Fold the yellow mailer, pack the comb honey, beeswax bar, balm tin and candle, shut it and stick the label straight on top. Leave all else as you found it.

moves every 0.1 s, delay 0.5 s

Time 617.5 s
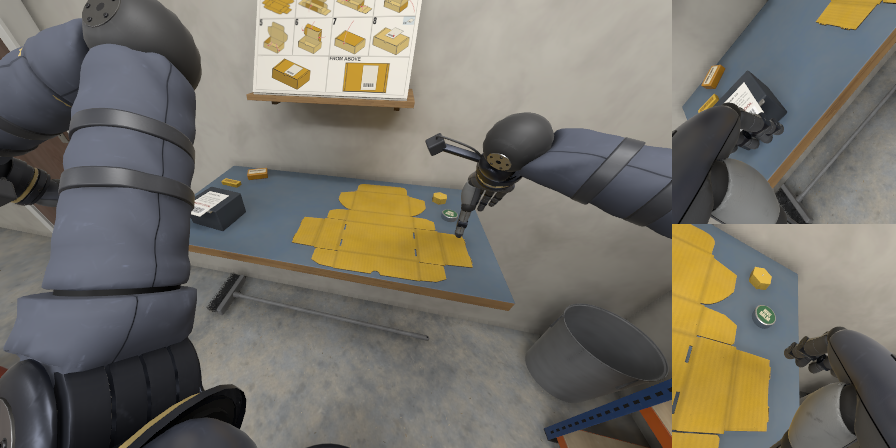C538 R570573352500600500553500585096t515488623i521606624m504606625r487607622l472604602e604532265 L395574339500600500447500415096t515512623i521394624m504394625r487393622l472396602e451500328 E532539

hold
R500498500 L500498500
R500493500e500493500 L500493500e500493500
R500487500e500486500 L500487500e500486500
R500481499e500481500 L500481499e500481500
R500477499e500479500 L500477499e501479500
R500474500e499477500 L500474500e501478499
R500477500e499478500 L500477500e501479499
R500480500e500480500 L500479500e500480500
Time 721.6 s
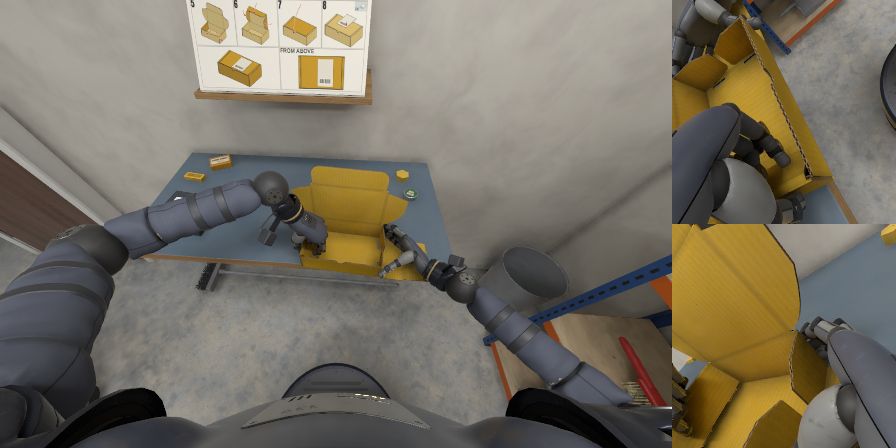C551 R529635338403522509508497600096t515471613i521624611m504624612r488622612l473619590e612611242 L480634335473596503404473508010t515471623i516435624m506456569r490459561l479460555e400580303 E500552

Lt502481494i502516495m500499499l500500499
hold
Rm500500501 Lt503479493i502518494m500500499
Rt500501501
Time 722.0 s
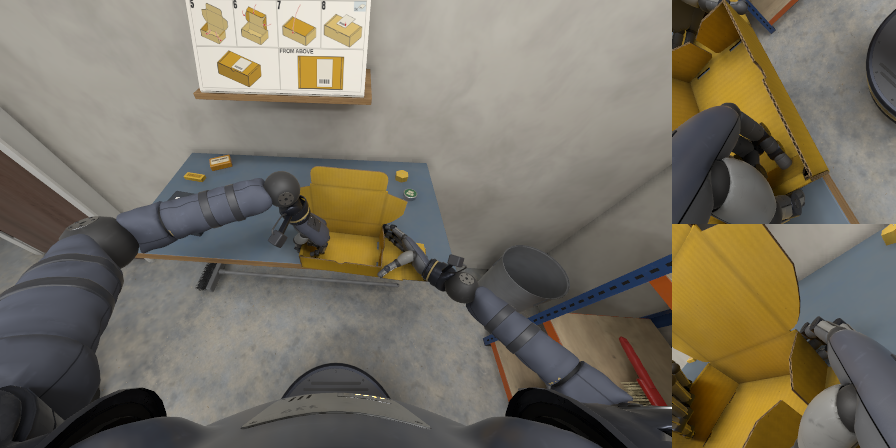C551 R529635338403521509508497600096t515471613i521624611m504624612r488622612l473619590e611611242 L480634335465594505407465508009t515470624i516435624m506456567r490459560l479459554e402579306 E500552

Rt500499500i500498501 Lt504477491i503520493m500500499r500499499l500500499
Rt500499499
Rt500499499i500499500m500501500 L497505502499500502500t504475490i504522492m500499499r500499498l500499499
Rt500499499
Lt504474490i504524491m500500499
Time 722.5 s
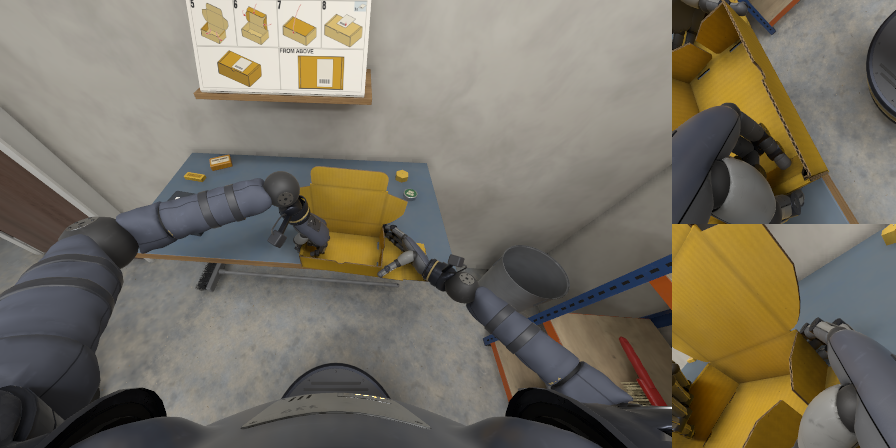C551 R529635338403521509508497600096t515472613i521625612m504624613r488622612l473619590e611611242 L480634335466594505406465508009t514470623i515436624m506456566r490458559l478459553e402579305 E500552

Lt504473489i504525490m500500499l501500499
Lt504472488i504526490
Rt500499500
L497505501
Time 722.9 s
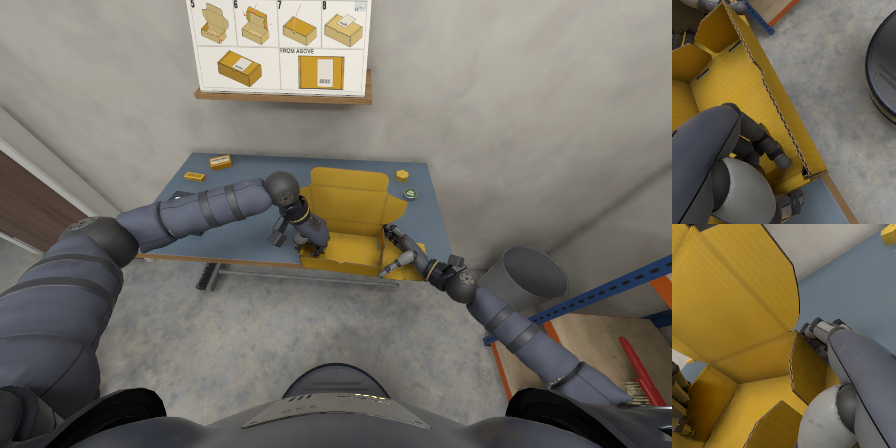C551 R529635338403521509508497600096t515470612i521624611m504625613r488622612l473619590e612611242 L480634335466594504407465509009t515469623i516435624m506455565r490457557l478459552e402579306 E500552

hold
Ri500500501 Lt504471488i504522491m500500499r499499499
Li503518492
hold
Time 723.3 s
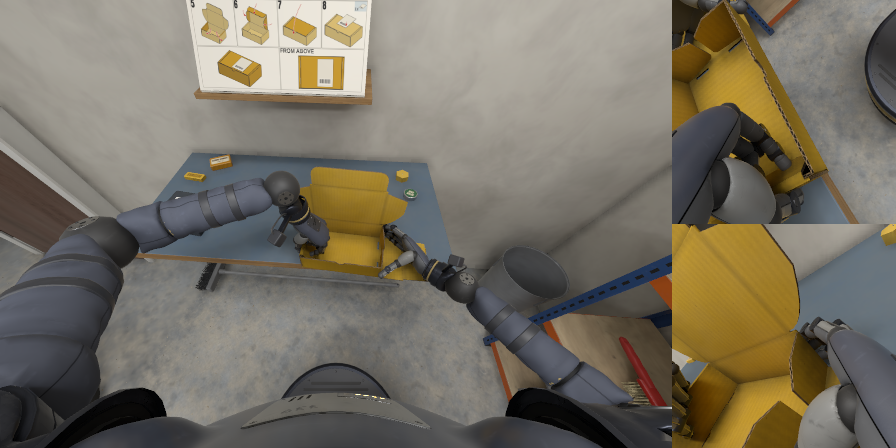C551 R529635338403521509509497600096t515469612i521624611m504625613r488622612l473619590e612611242 L479634335465594504407465508004t515467622i516440623m506455564r490457557l479459551e403579306 E500552

L500503500499500497500t502476491i501516493
L499503500498500493500t501479492i497514494
L498503500498501491500t501481493i497512495
L498502502499501490500t503482493i500511496
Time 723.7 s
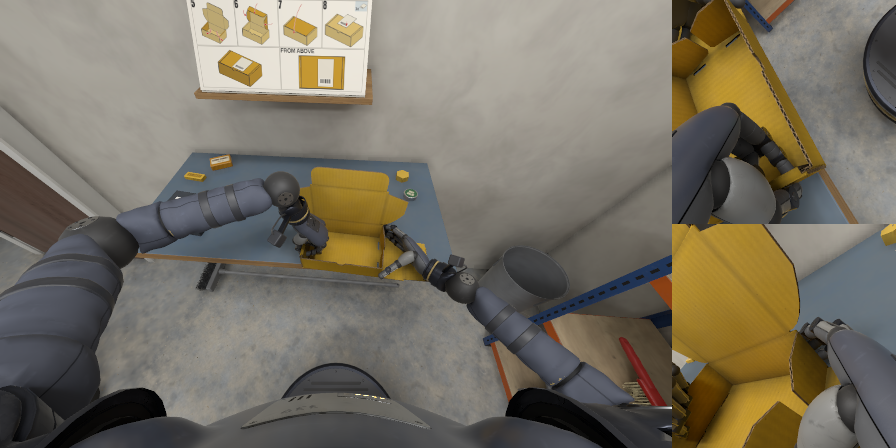C551 R529635338403522509509497600096t515469612i521625612m504625613r488622612l473619591e612611242 L479634335464593504407464508000t516464622i519444623m506455563r490457556l479459551e403579305 E500552

L498502502499500489500t503483493i500510496
L498502503499500489500t503484494
L498502503499500489500t503485494i501510496
L498501503499500489500t503486495
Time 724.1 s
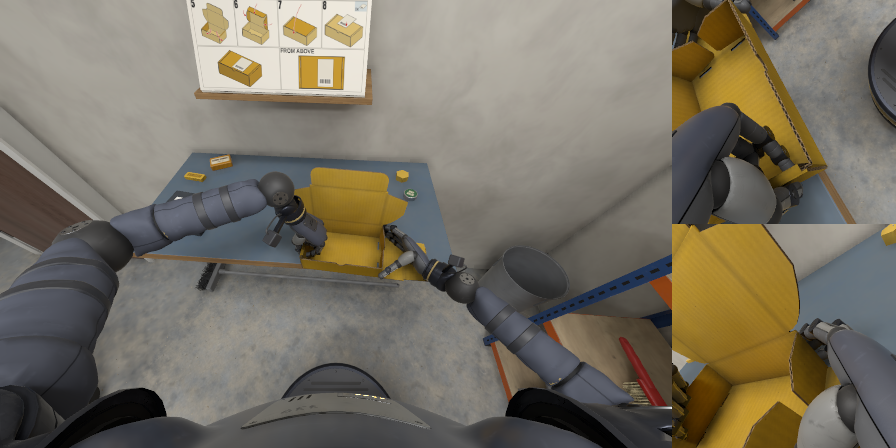C551 R529635338403521509508497600096t515469612i521625612m504625613r488622612l473619591e612611242 L479634335474596503404474509000t516463623i518444623m507455563r489457556l478459551e399580303 E500552

L498503503499500491500
L499507503499500495500t503484495i502511496
L499511502499500497500t503485495i502512496
L499514502499500497500
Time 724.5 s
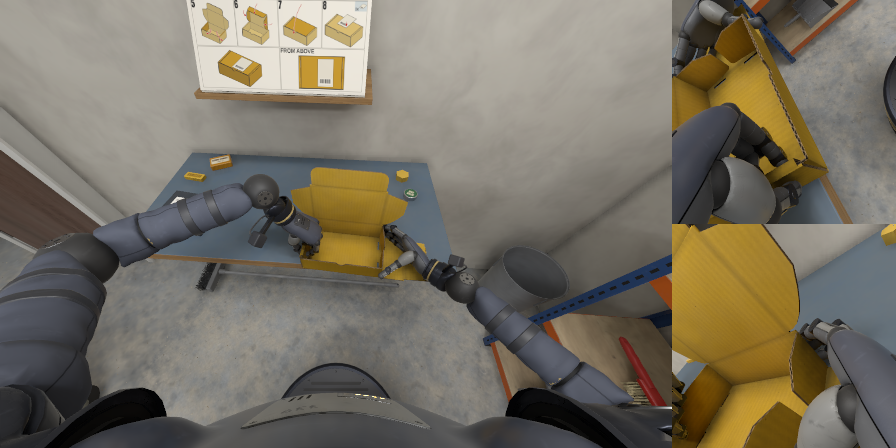C551 R529635338403521509508497600096t515469612i521625612m504625613r488622612l473619591e612611242 L478634335489599502401489509000t516462622i516443623m507455563r489457556l478459551e394582298 E500552

L498516502499500497500i501510497e498504496
L498520502499499498500t501484494i502511496
Ri500499500 L497521502
L496520502498500499500
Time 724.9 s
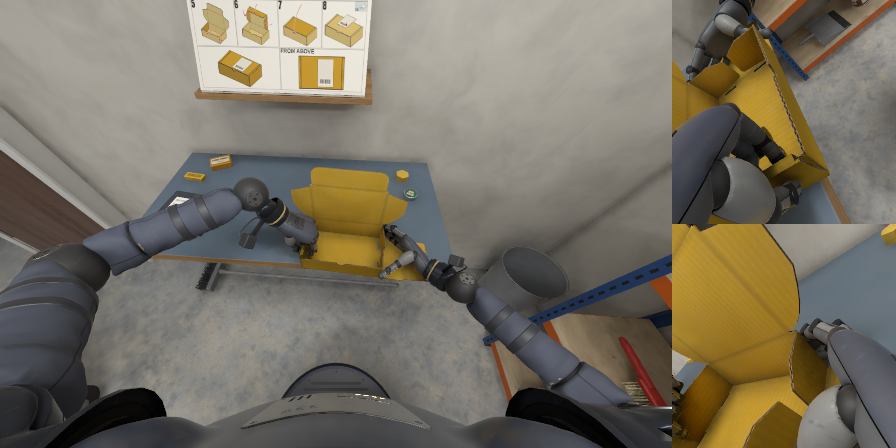C551 R529635338403521509508497600096t515469612i521625612m504625613r488622612l473619591e612611242 L478635335497600501400497509000t516463623i517444623m507455561r489457556l478459551e392584295 E500552

Rt500500499i500499500m500500499r500505497l498502498 L496517502
Rr500505496 L496513502
Rl497502498 L496512502
Rr500500499l497502497 L496512502
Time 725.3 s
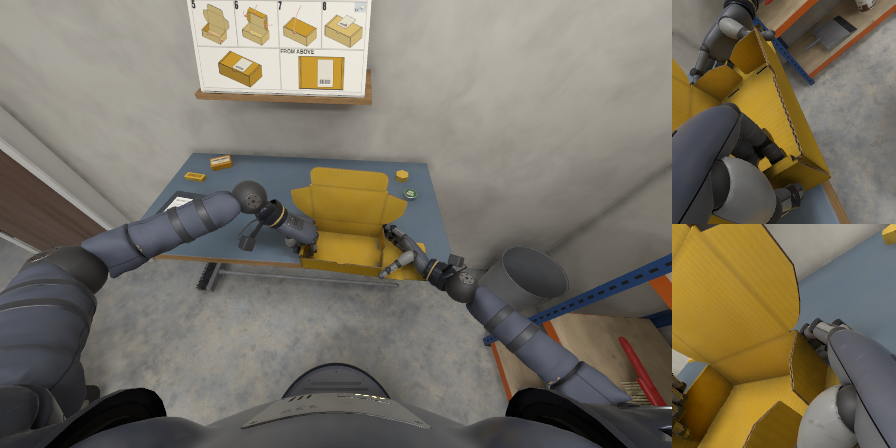C551 R529635338403521508508497600096t515469612i521625612m504625613r488622612l473619591e611611243 L479636336499600502400499509000t516465623i518447623m507454560r489457556l478459551e391584295 E500552

R500502503500500500500 L500502503500500500500
Rl497503497
Ri501498501l497503497 L500503503499500499500
Rl497503496
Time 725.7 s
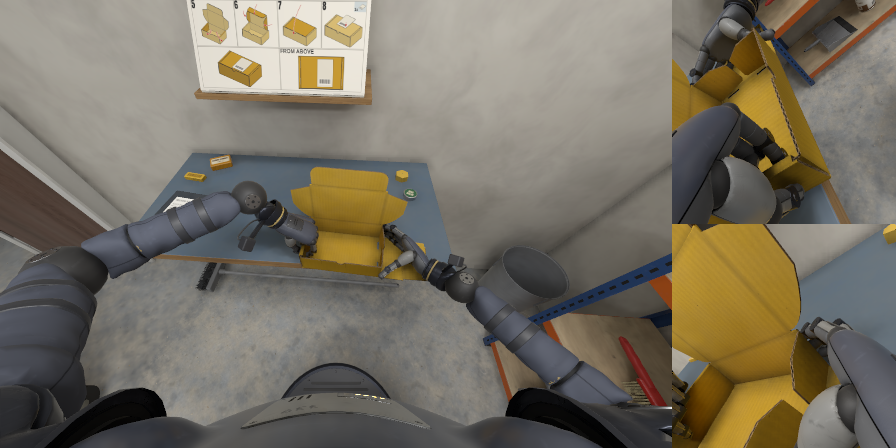C551 R529634338403521508508497600096t515468611i521626611m504625612r488627608l472620589e611611243 L479636336500600502400500510000t516466623i518447623m507454560r489457556l478459551e391584295 E500552

hold
R500502501 Lt501484495i501509496
Ri500498501 L498502500498500499500t500493498i500504498m500500501
L496502500497499499500t500501500i500499500
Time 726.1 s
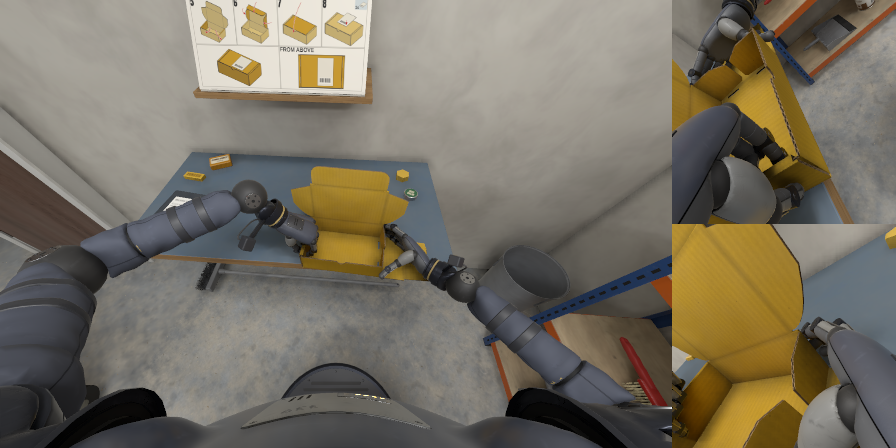C551 R529634337403523509508495600096t515468611i521625611m504625612r488626608l471622588e612611241 L479635335499600502400499510000t516465623i518446623m507455561r489457556l478459551e391584294 E500552

Ri500498501 L496502500t500502500i500499500
Ri500499501 Lt500503500i500498500
L497502500t500504500i500497500
Rl497502497 Lt500510500i499488501m500502504r500501502l500501502
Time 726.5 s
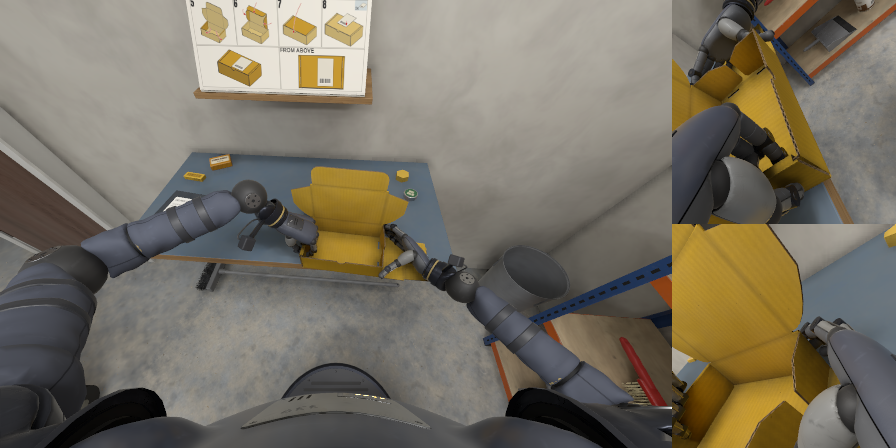C551 R529634337403522509508496600096t515468611i521625611m504625612r488626608l471622587e612611241 L479635335500600502400500510000t516465624i518445623m507454561r489457556l478459551e391584294 E500552

Ri500499501l497502497 Lt500518501i499479502m500503508r500502506l500501503
Lt499524501i498472502m500504510r500501503
Rl497502497 Lt500524500i499475501m500501512r501503504l501501505
Rl497502497 L499504500i499485500m499499511r500502504
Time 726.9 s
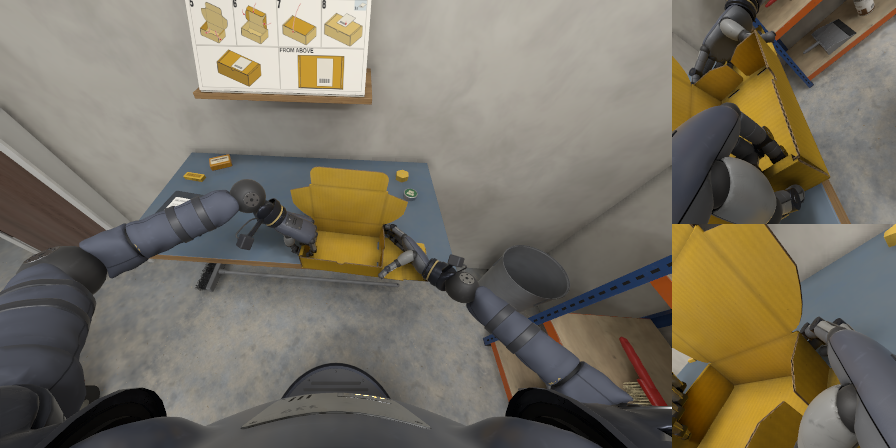C551 R529634337403522508508496600096t515468611i521624611m504625612r488626608l471621588e612611241 L478635335500600500400500509005t516468624i518442623m507454562r489457556l478459551e391584294 E500552

R500504501l497502496 L499493500i499493499m499498510l501501504
R500507501l497503496 L499478500t500503500m499498510r500500502l500500502
R500507500l496503495 L501467501m500498505r500500502
Rl496503495 L503467500m500499499r500499502l500500501
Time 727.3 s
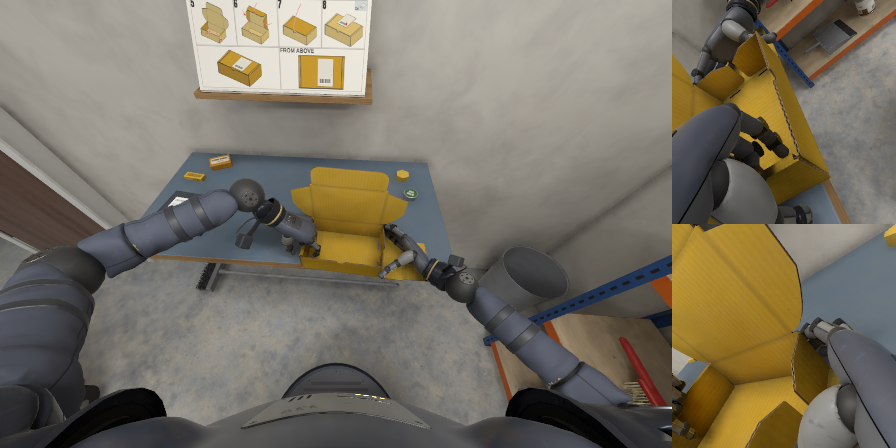C551 R529634338403522509508496600096t515468611i521625611m504625612r488626608l471621588e612611242 L478634335501600500400500509047t515496625i516410626m507459568r490460562l479460556e391583294 E500552

Rl496503495 L508476501m500500496
Rl496503494 L514485502501500500500
L522493505505501499500
Rl496504494 L528498509508501499500
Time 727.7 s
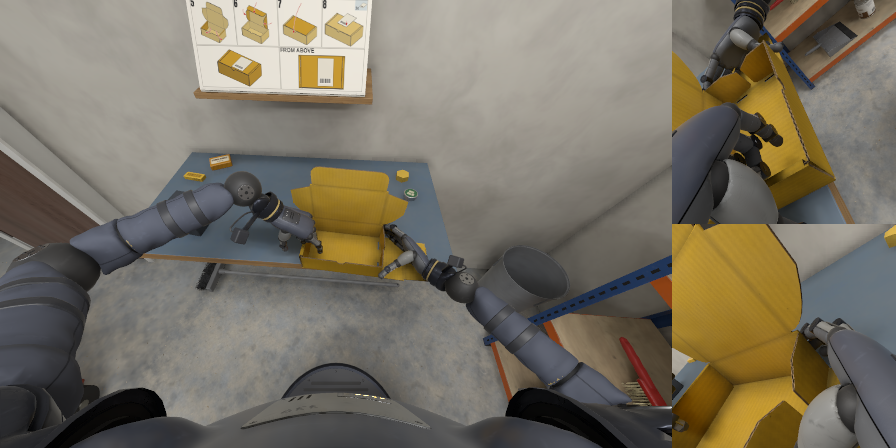C551 R529634338403522509508495600096t515468611i521625611m504625612r488626608l471622587e611611241 L478626335500600500400500509055t515501624i515406625m506457578r490460565l478461559e390580295 E500552

L531500512509500499500e518499515
Rl496504494 L531501512509500499500e518500514
L522507508507500499500
L510516504
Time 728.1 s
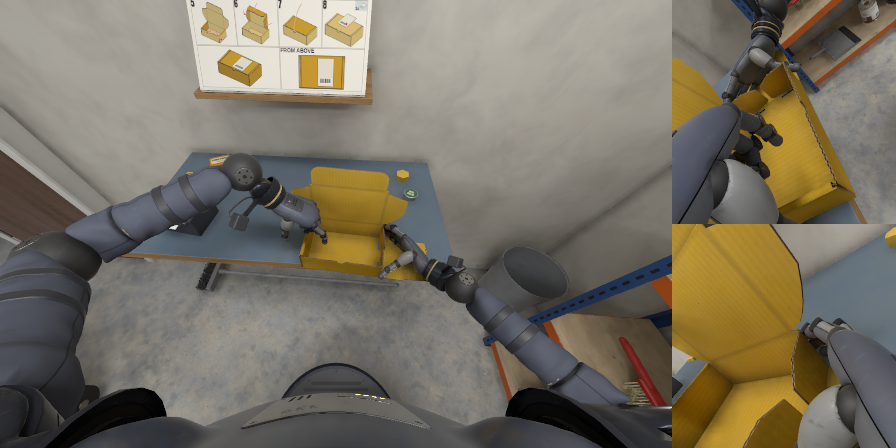C551 R529635338403523509508494600096t515468611i521625611m504625612r488626608l471623586e611611241 L485618336501600505400501510055t515501624i515406625m506457575r490460566l478461560e393578298 E500552

Rl496503494 L502527502
Ri500497502l496503494 L500536501
Rl496503494 L500539501
Rl496503494 L500539501
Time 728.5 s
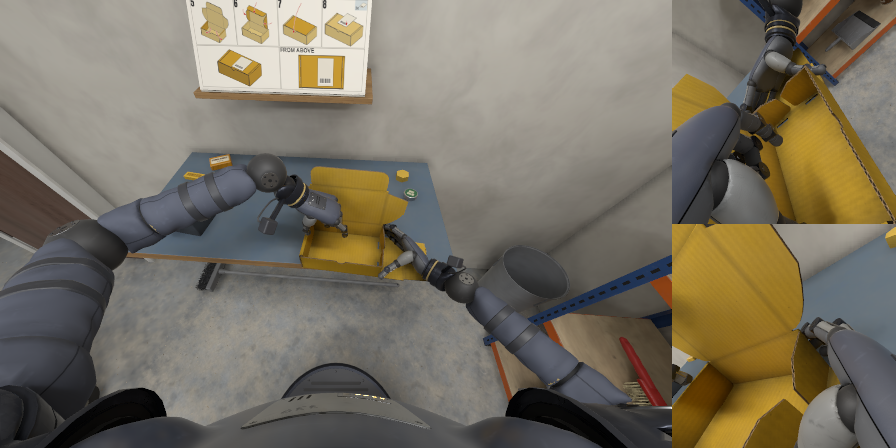C551 R528634337403523509508494600096t515468611i521625611m504625612r488626608l470623586e611611241 L496619340502599516400501510055t515501624i515406625m506457575r490460566l478461560e400579304 E500552

Rl496503494 L500531501
Rl496503494 L500521501
Rl496503495 L501511501
Rl496503495 Lt500498500
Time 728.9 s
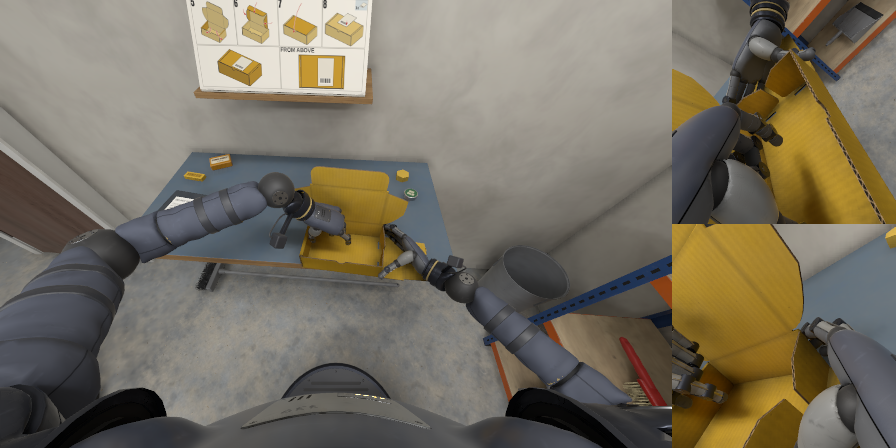C551 R529634337403523509508494600096t515468611i521625611m504625612r488626608l470624585e611611241 L496635340502599516400501510055t515501624i515406625m506457575r490460566l478461560e402585301 E500552

R501506502497500502500l496502495 L498510501t500497500
Ri500496502l496502496 Lt501496501
Rt500498498i500500499m500504497r500503498l495504493 Lt501496501i501500501
R502502501t500495496i500503497m500505496r500505496l495505491 Lt501495501
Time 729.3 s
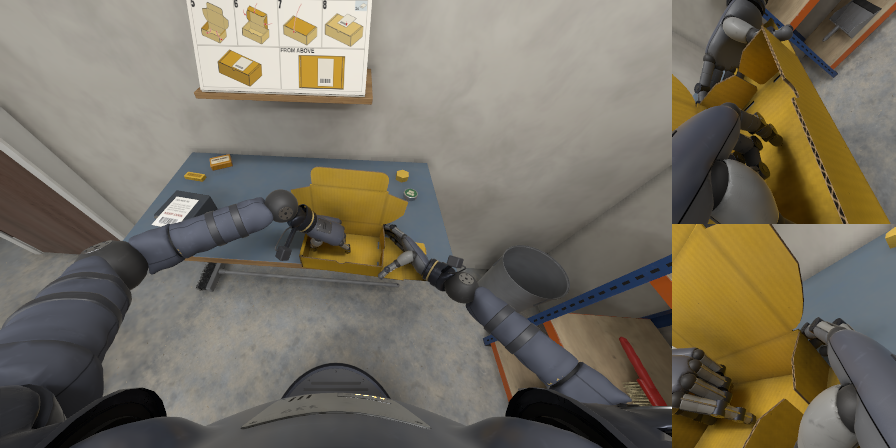C551 R529634338403522508507494600096t515468611i521625611m504625612r488626608l470624584e611612242 L497640341502599517400501510057t515503624i514406625m506457575r490460566l478461560e403589301 E500552

R505497500498500501500i500504496
R512494500499500501500t500497497m500502498l496504492 Lt501495501
R519492499i500502498l498502494 Li501499500
R525490496l501499502 Lt500493501i500504501m500500499r500500499l501500499
R530486494l503497504 Lt501488501i501508501m500500497r500500497l501500497
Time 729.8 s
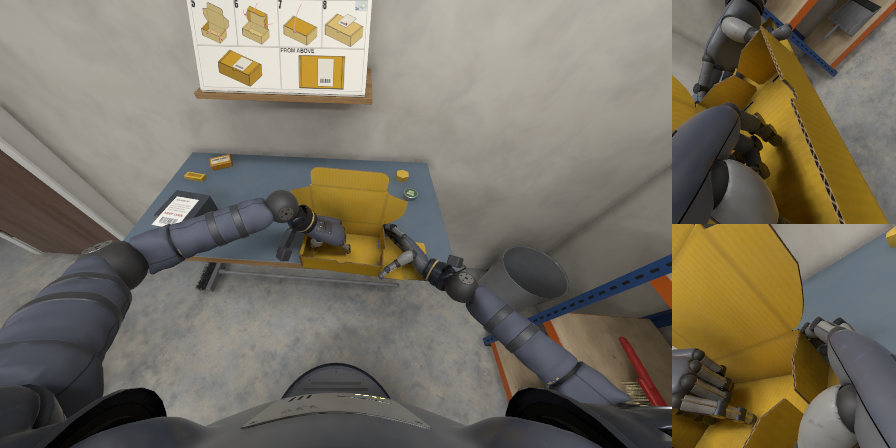C551 R529634338403522508507495600096t515466609i521626610m504628610r488628606l469626582e612611242 L497640341502599517400501510057t515503624i514405626m506457575r490460566l478461560e403589300 E500552

R530484492 Lt501484501i501512501
R528484492e515480486 Lt501482501i501514501m501500497r500500497l501500497
R518489495l500500501e510486492 Lt501483501m501500497r500500497l501500498
Lt501486501i501510501m500500497l500500498
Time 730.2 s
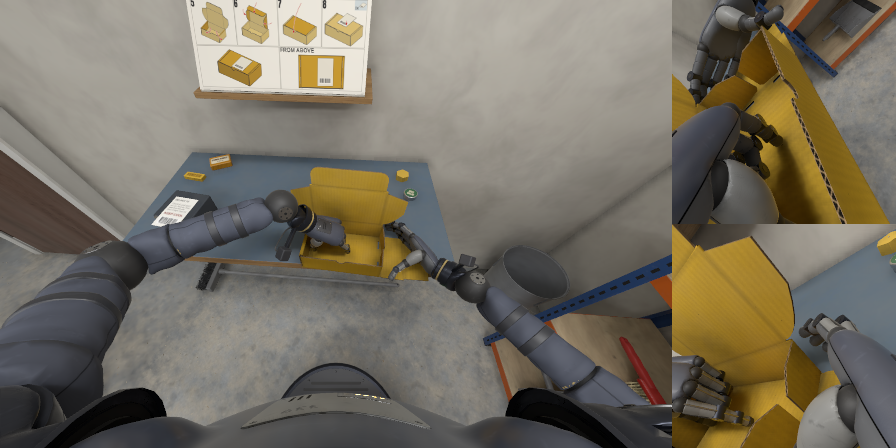C551 R538630335403522508507495600096t515464606i521630607m504630608r488631604l467627580e616607238 L497640341502599517400501510057t515503624i515406626m506457574r490460566l479461559e403589300 E500552

Lt501491501i501506501m500500497r500500497l500500498
Lt502495501i501503500m500500497l500500498
R500501502 Lt502498501i501501500m500500497r500499498l500499498
Rt500501502i499498503m500496502 Lt502499500m500499498l500499499
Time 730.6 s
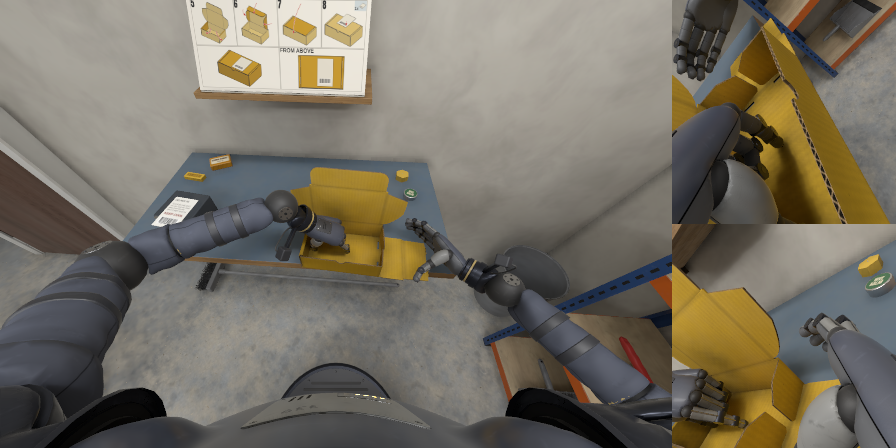C551 R548624332403522508507496600096t515464606i521630607m504630608r488631604l469625583e621600232 L497640341503599517400501510052t514499624i514409626m507457570r490460562l479461556e403589300 E500552

Rt501507507i497492509m500471508r499483508l501496505 L497511501499500500500m500499500r500498500l500499500
Rt500514512i495482514m501433495r500442507l503468521 Lm500500501
Rt501519513i495482512m502426473r502417479l507430512
Rt500517510i497484509m502448460r503433459l508422479
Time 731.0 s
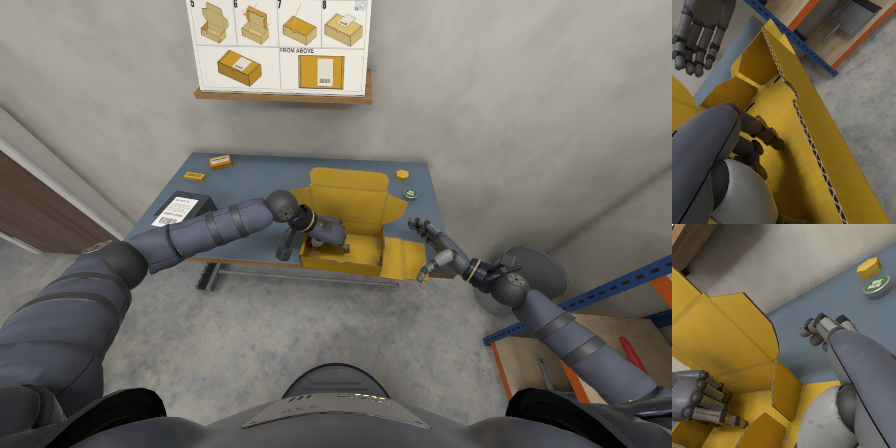C551 R548624332403522508507496600096t515464606i521630607m504630608r488631604l469625583e621600232 L497640341502598517400501510048t513496625i514410626m506456567r490460559l479460553e403589300 E500552

Rt501511505r502469458l506449458
Rt500505502r501493478l502485466
Rm500498496l501499485
hold
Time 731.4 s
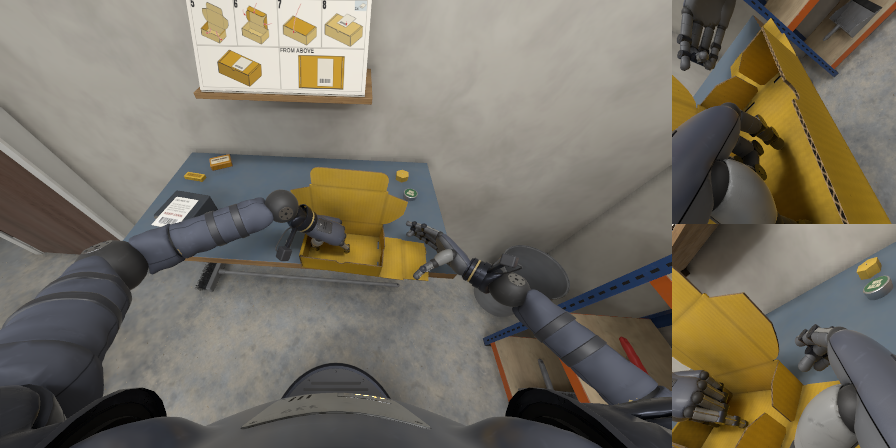C551 R548624332403522508507496600096t515477618i516615620m504565604r487571610l472589605e621600232 L497640341502598517400501510049t513496624i515410626m506456567r490458559l478459553e403589300 E500552

Rr500500498 Lm500500501l500500501
Rl501500499 Lt502501500i501500500r500501501
Lm500500502r500501502l501501502
Rl500500499 Li500499500m500500502
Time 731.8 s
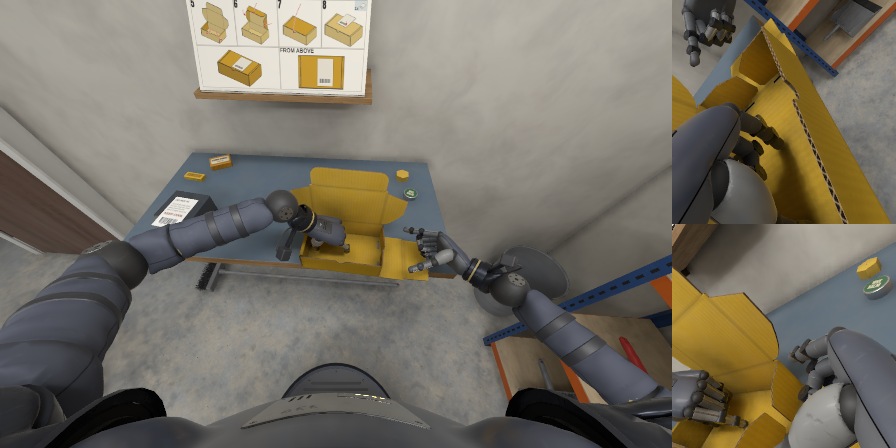C551 R548624332403522508507496600072t516487623i515604624m506544575r490540567l478539561e621600232 L497640341502598517400501510049t513496624i515410626m506456567r490458559l478459553e403589300 E500552

L497511500t501502501i500498500m500500502r500500502l500501502
Lm500500502
Lt502503500m500500502r500500502l500500502
Lm500500502
Li501498500
Lm500500501r500501501
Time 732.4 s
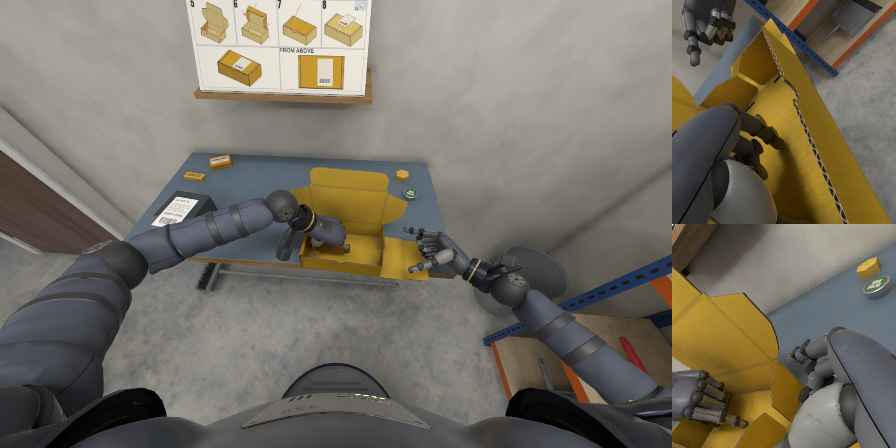C551 R548624332403522508507496600072t516487623i515604624m506543574r490540566l478539560e621600232 L497640341502598517400501510049t513496624i515410626m506456569r490459562l479460556e403589300 E500552

Lm500500501l500500501
hold
hold
Lr500500501
